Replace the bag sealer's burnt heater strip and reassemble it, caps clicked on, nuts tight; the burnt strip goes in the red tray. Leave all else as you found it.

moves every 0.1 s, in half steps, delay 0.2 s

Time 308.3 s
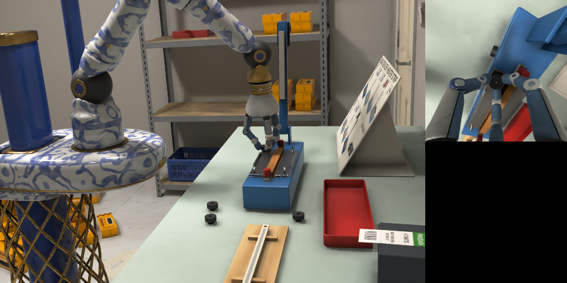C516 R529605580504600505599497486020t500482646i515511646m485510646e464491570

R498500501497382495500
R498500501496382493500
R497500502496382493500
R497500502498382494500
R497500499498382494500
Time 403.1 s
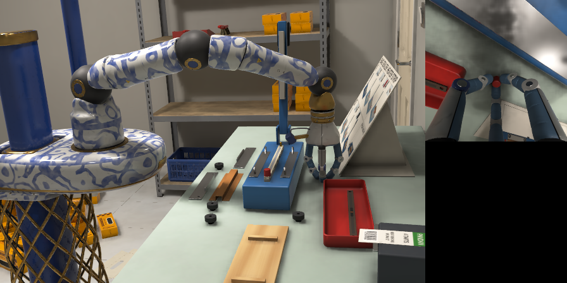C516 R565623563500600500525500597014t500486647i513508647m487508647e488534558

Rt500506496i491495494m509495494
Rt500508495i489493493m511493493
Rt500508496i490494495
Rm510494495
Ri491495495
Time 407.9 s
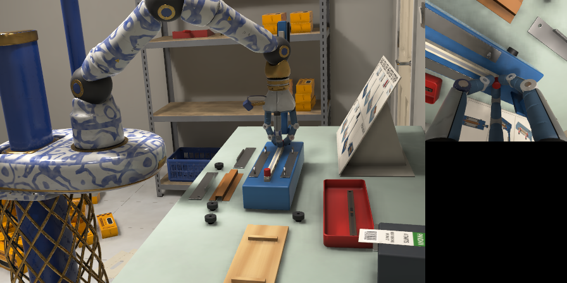C516 R540604587500600500526500597011t500487645i512507645m487507646e474505561

Rt500498500i502501500m499501500
Rt500497500m498501500
Rt500497500i502501499
Rt500497500
hold
Rt500498500
Ri500500501
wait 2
R496478498500504500500t500501501i499500500
R488458493500514500500t500497501i503502500m497502500
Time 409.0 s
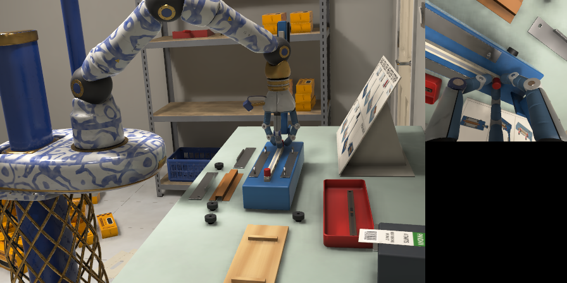C516 R541605587500600500525500597019t500482645i515509645m484509646e474505560

R460466478500546500500t500492501i507504501m493504500
R433484460500578500500i508504501m493504500
R419494453500594500500t500494501i506503501m495503500
R416498452501600502500
R416498452501600502500m499501500
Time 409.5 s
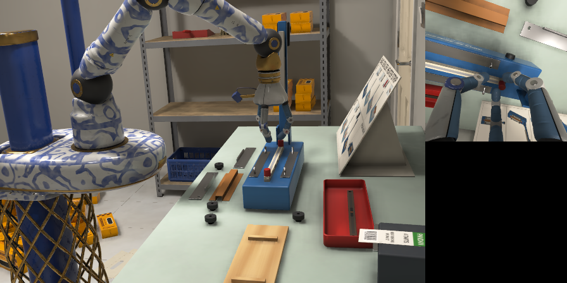C516 R530598581501600500563500578033t500475646i521512646m478512646e461492562

R418500451501600502500i501501500
R420512454501596502500
R428528459499586503500
R453554471499556503500e503504491
R477574486501528502500
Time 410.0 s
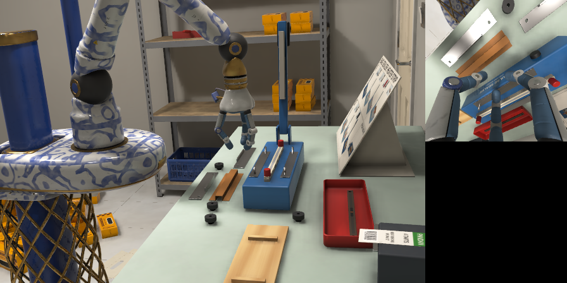C516 R508600568501600500600499496037t500474647i523513647m477513646e447482568

R491570494
R497552499
R498526501
R500508500
hold
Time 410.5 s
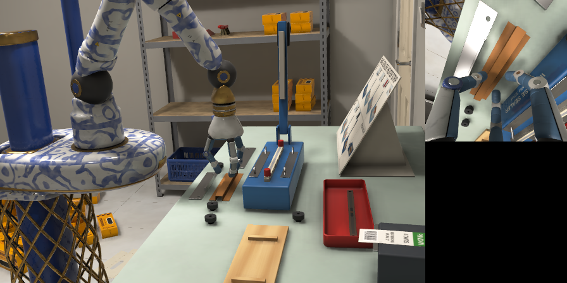C516 R503616565499600501597501476037t500474647i523514647m477513646e455488564

hold
R500512500
R501524502
R501528502
R500524500
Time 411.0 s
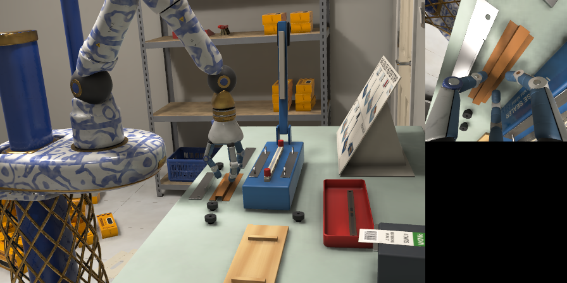C516 R503618565500600500597500476037t500474647i523514647m477513646e456488563

R500514500
R500504500
hold
Rt500503500i498498500m502499500
Rt500506500i496497500m504498500
hold
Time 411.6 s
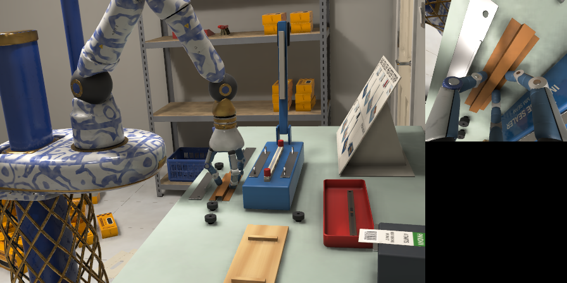C516 R503622565500600500597500476037t500474647i523514647m477513646e460491563

Rt500506500i495498500m504498500
Rt500501500i495497500m504497500
Ri495497500m500499500
Ri495496499
Rt500506498i497497498m503498498
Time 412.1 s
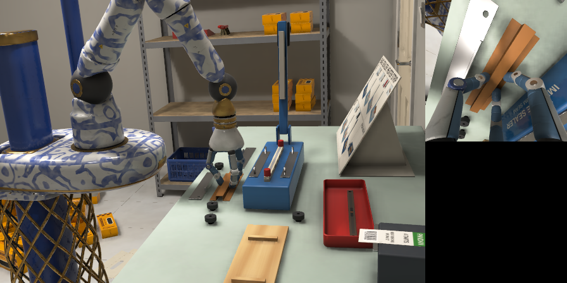C516 R503622565500600500597500476028t500478648i518511647m481511647e460491563

Rt500510496i494496496m509495496
Rt500513495i491493494m512493495
Rm509493496
Rm505492497
Rt500510496i495492497m503492498
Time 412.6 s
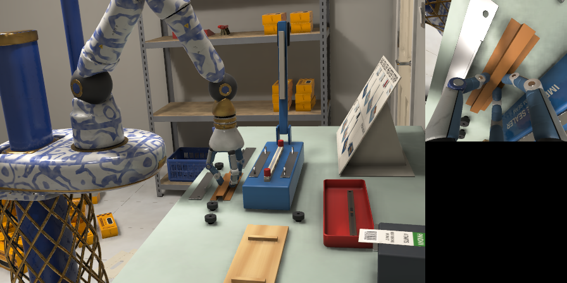C516 R503622565500600500597500476020t500480647i513511645m487511645e460491563

Rm502492498
hold
R500496500i496492497m503492497
R500474500
R500450500i493493496m507494496
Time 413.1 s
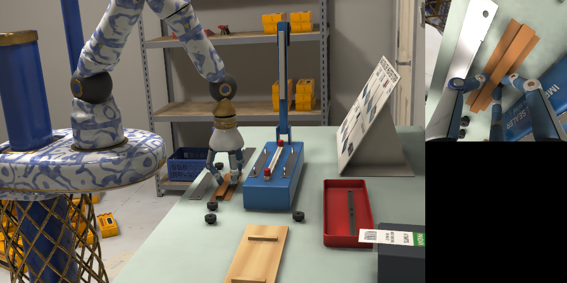C516 R503622565500600500597500476020t500479647i513510645m486510645e460491563

R502424499
R508410497
R532416494
R561432487501502502500
R583462482
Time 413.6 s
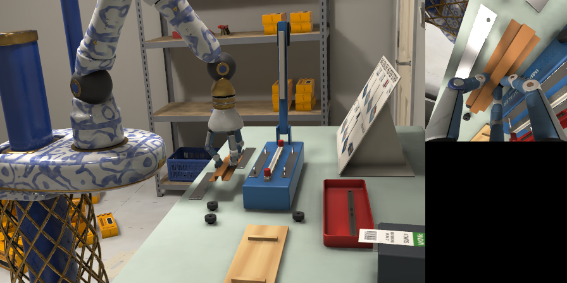C516 R504605565500600500597500476017t500479647i510510644m489510644e448483567

R597486480501502502500e557542470
R600498478501502502500
R594502479501502502500
R565518486
R533530493
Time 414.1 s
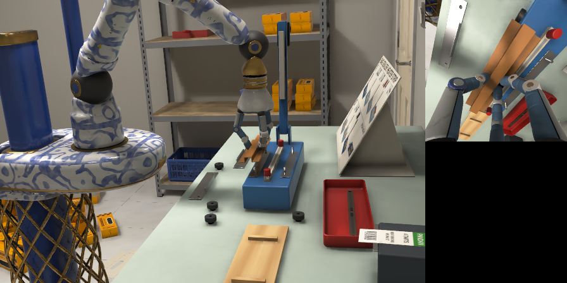C516 R528597560498600501597503474017t500479647i510510644m489510644e462493561

R512522497
hold
hold
hold
R500502500501500502500
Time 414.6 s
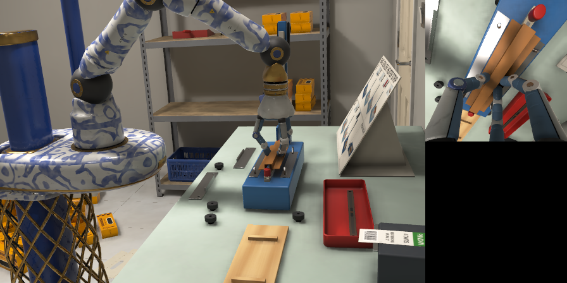C516 R534602558498600501597503474017t500479647i510510644m489510644e466497560

R500508500501500504500
R500510500502498506500
R500510500
R500512500
R500512500
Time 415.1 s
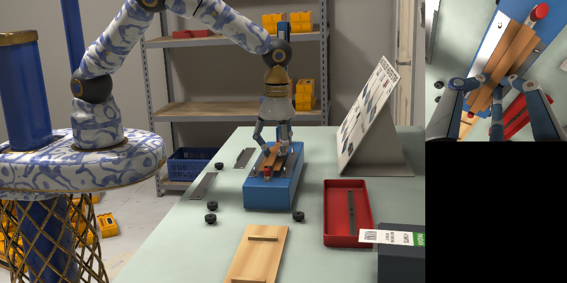C516 R534603558494600502597506475017t500479647i510510644m489510644e468500559

R500510500
R498510501
R498510501
R500506500
hold
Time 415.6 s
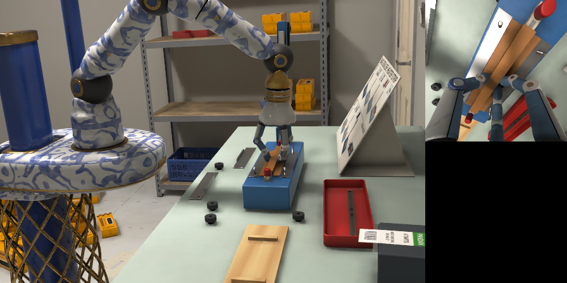C516 R534606558494600502597506475017t500479647i510510644m489510644e469501559

hold
R500502500t500506497i497496498m502496498
Rt500501500i500499500m500499500
Rt500499500i501500500m499500500
Rt500499500i502501500m499501500
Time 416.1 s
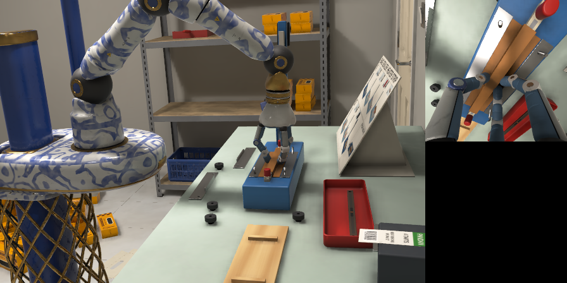C516 R534607558494600502597506475019t500478647i511511645m488511644e469501559

Rt500498500i502501500m498501500
Rt500498500i503501500m497501500
Rt500495500i508502501m493502501
Ri509502502m492502502
Rt500496500i507501502m493501502
Rt500499500i506501502m494501502
Rt500501500i506500502m494501502
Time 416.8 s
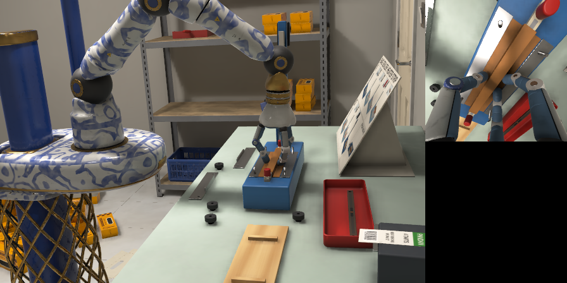C516 R534607558494600502597506475031t500473647i518513645m482513645e469501559

Ri506501502
Ri506501502m494501502
Ri506501501
hold
R500494500t500506500i497498501m502499501
R497472499i496499500m503498500
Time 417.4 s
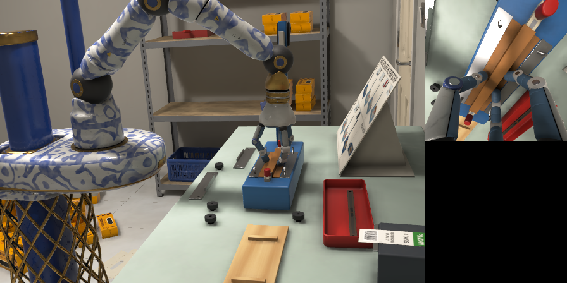C516 R534607558495600502597506475036t500474647i523512646m478512646e469501559

R483454504t500506500i494498500m505498500
R450458511499500498500t500505499i494497499m505497499
R421472518m505498500
R404486522499498498500t500504498i495497498m504498498
R401496524499498498500t500501500i499500500m501500500e430450521
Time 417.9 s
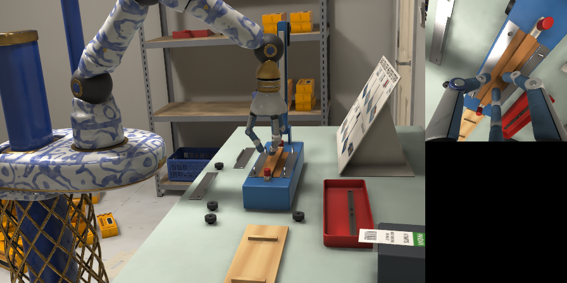C516 R525598561496600501597504475022t500482646i517510647m483510646e460491562

R401500524501498497500t500501500i498499499m502499499
R400504522501498497500t500503499i495497498m505497498
R403512523499498498500t500499501i500500501m499500501
R418530520m499500501
R447562511500500500500
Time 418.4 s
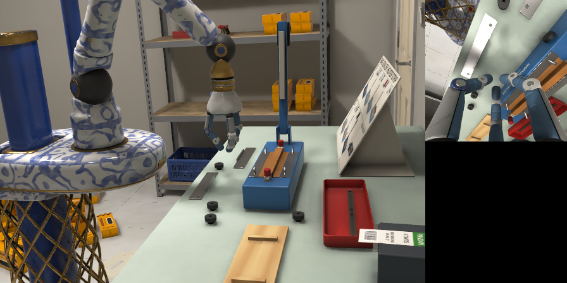C516 R498599567500600500597500477014t500485646i513507645m487507645e441479571

R476580504t500499500
R492570503
R497546502
R498520501
hold
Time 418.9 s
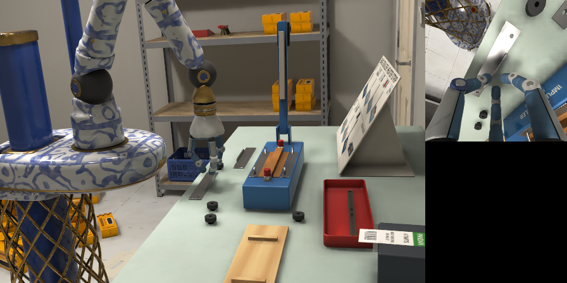C516 R490616569500600500597500477018t500483647i515509647m485508646e449483567

R500500500
hold
R500504500
R502516499
R502526499
R499528498
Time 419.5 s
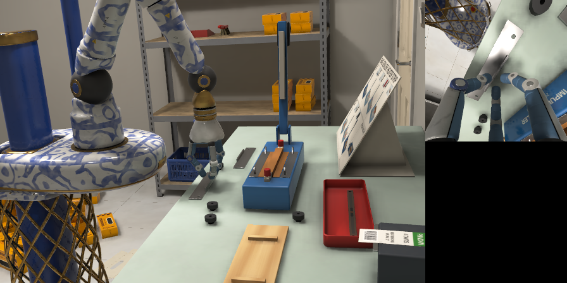C516 R490617569500600500597500477018t500482647i515509647m485508646e450484567

R499522498
R498510501
hold
Rt500503501i496498500m503498501
Rt500504501i495497500
Rt500504500m504498500
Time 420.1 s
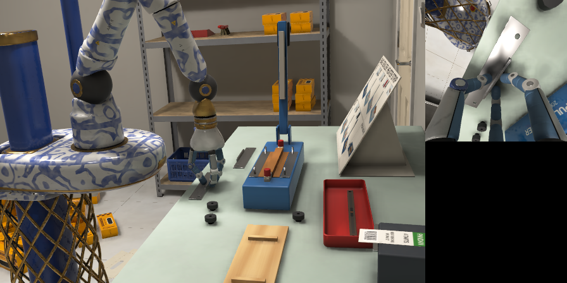C516 R490622569500600500597500477018t500483646i515509647m485508646e455487566

Rt500505500i495497500m501500500
Rt500505500i495496499m500500499
Rt500505500i494496499
Rt500499500i494496499
R502504499t500506497i491493494m509494496
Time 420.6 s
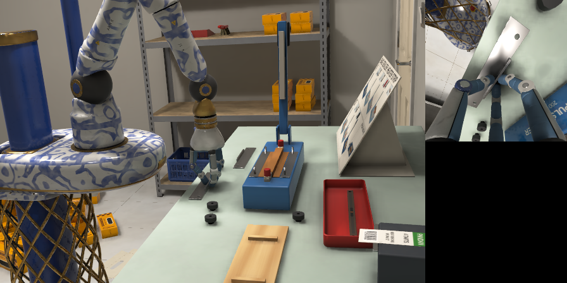C516 R490622569500600500597500477008t500489647i509507648m488507647e455486566

Rt500514492i482488486m519489489
Rt500521487i475484478m526485481
Rt500521487i478484481m521486484
Rt500520488m522486483
Ri479484482
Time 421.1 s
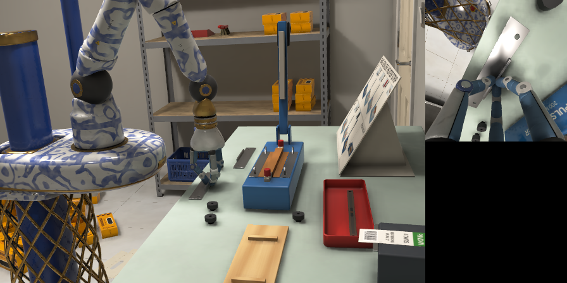C516 R490622569500600500597500477000t500491646i504505645m493505644e455487566

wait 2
R502476499
R502448499
R500424500i478485481
R506410498
R531414492
R555430486e483494499
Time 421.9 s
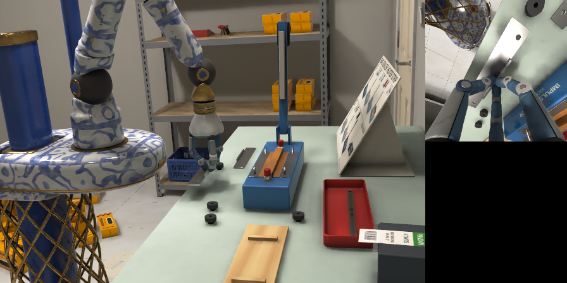C516 R491607568500600500597500477000t500491646i504505645m493505644e443479571

R580458479502500499500e518514476
R593482475e546528465
R599496476500502500500e561536465
R600500478499502498500e563542469
R599500476
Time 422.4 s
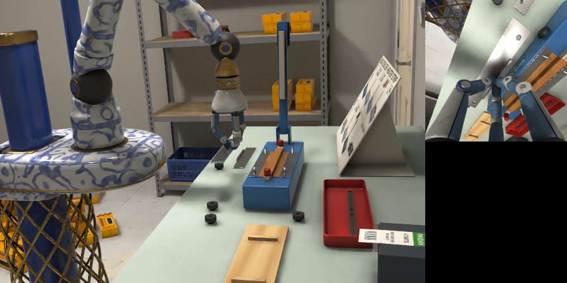C516 R512597563500600500597500476000t500491646i504505645m493505644e449484565

R598500474
R599500476501502497500
R591500479
R570506483
R546512489498500497500
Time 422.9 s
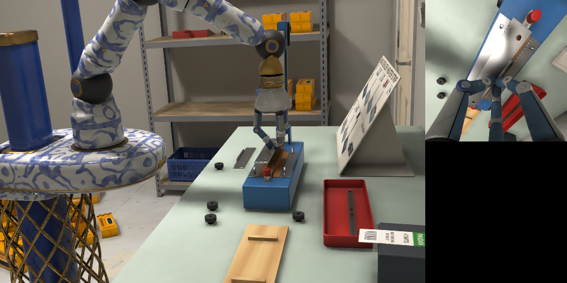C516 R538597557500600501597500475000t500491646i504505645m493505644e466497559

R523508495
hold
hold
hold
R500504500500496500500
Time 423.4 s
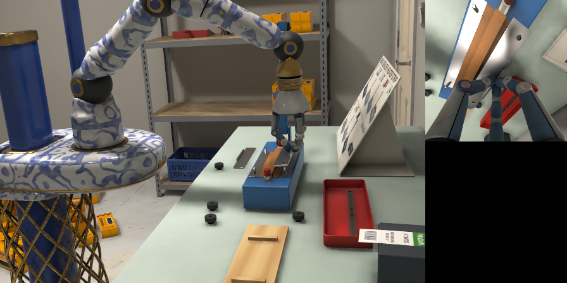C516 R545599555501600500597499475000t500491646i504505645m493505644e470502559

R501506502501492502500
R501504502
hold
hold
hold
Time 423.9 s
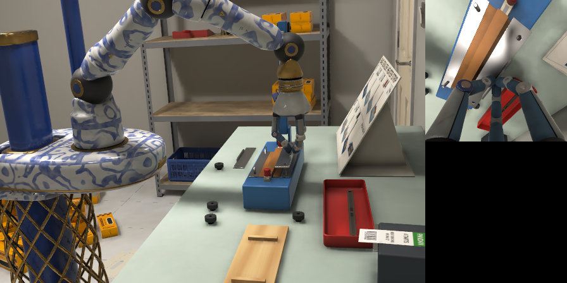C516 R545600555501600500598499479000t500491646i504505645m493505644e471503559

R500502500
R500504500499500503500
R500508500
R498510501
R498510501
R500510500
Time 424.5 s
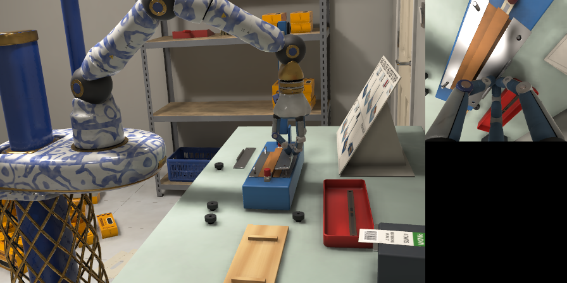C516 R545602555500600500598500479000t500491646i504505645m493505644e472504559

R500510500
R500510500
R500510500
R500510500
R497510499
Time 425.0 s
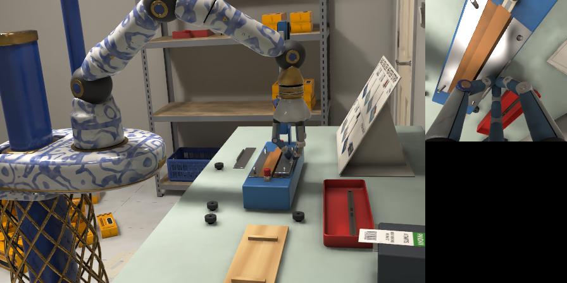C516 R545604555500600500598500479000t500491646i504505645m493505644e473505559

R497506499
R500502500
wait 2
Rt500511494i487491491m512492492
Rt500501499i499499499m501499499
Rt500499500i501500500m499500500
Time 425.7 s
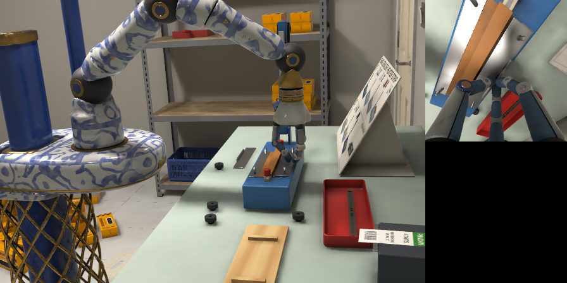C516 R545606555499600500598501479000t500491646i504505645m493505644e473506558

Rt500498500i501500500m499500500
Rt500498500i502500500m499500500
Rt500497500i502501499m498501499
Rt500496500i503501499
Rt500495500i503501499
Ri503501500m499500500
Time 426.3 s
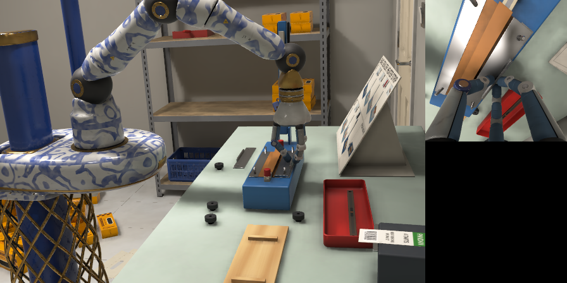C516 R545606555500600500598500479007t500488645i507508645m490507644e473506558

Ri501500500
Rt500498501
hold
Rt500497502i504499501m497501502
Rt500502499i499496498m502498499
Rt500506497i494494495m507495496
R498488501i493495496
R496460505t500497502i506502503m495502503
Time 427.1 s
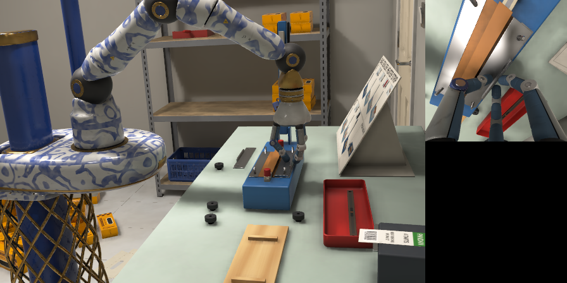C516 R545606555500600500598500479008t500486644i509506644m491506644e473506558

R485450524t500494503i510504504m490505504
R467466560t500494503i508504503m492504503
R452486588500502500500t500498501e470456531
R446496597
R443498596501502502500
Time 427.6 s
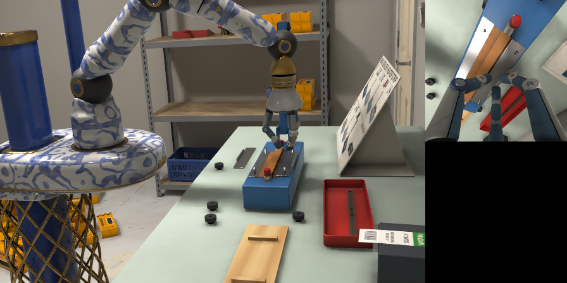C516 R538598567500600500598500478020t500482647i515509646m485509646e467496564

R445500598501502502500
R445500598501502502500
R445500598501502502500
R446498597501502502500m501500500
R447498599501502502500
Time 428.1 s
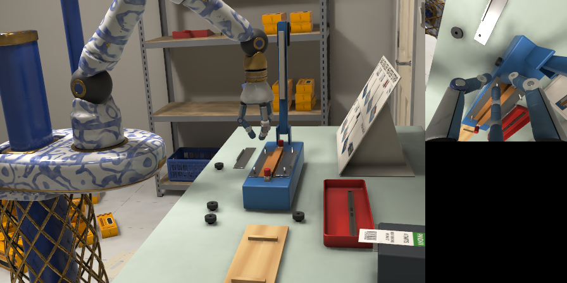C516 R523598594500600500597500476020t500482647i515509647m484509646e460487576

R456500600501502502500
R475504605500502500500
R491526592500502500500
R498564559
R501584528e556542513
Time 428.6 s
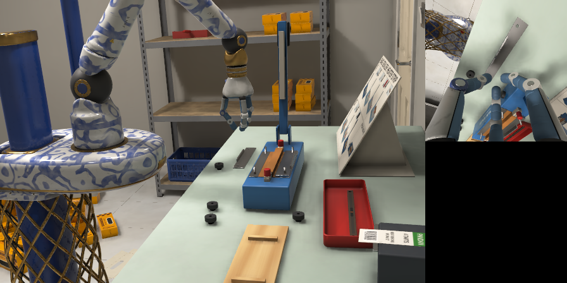C516 R514600621500600499597500474019t500482647i515509647m485509646e461486589

R501576509
R500550500
R499522498
hold
R500500500
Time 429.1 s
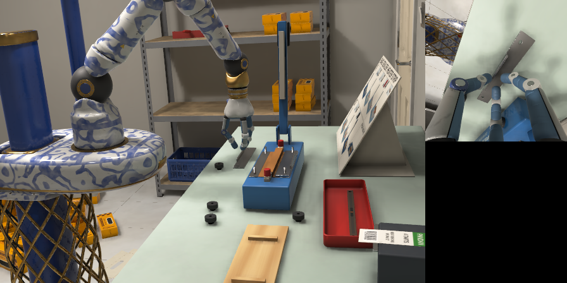C516 R514616625500600500597500474019t500482647i515509647m485509646e471494592

hold
R499506498
R499518498
R499526498
R499526498
R499520498
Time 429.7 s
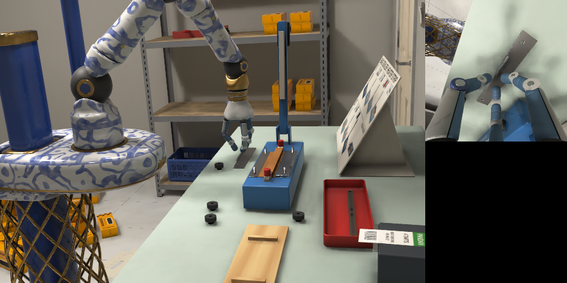C516 R514619624500600500597500474019t500482647i515509647m485509646e473495592

R500510500
R500502500
hold
Rt500505500i497498501m503498501
hold
Rt500505500i496498500m504498500
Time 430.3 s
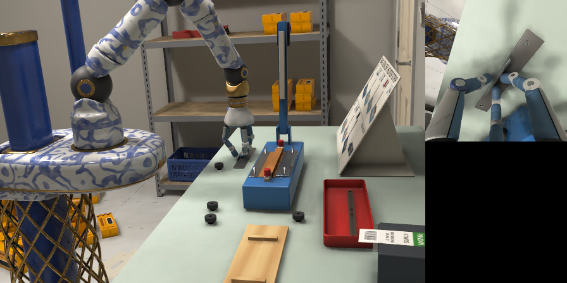C516 R514622624500600500597500474019t500483647i515509646m485509646e474496593

Rt500505500i495497500m505497500
Rt500505500i495497500m505497500
Rt500500499
Rt500500499i495497499m499500499
Ri494497499m499500499
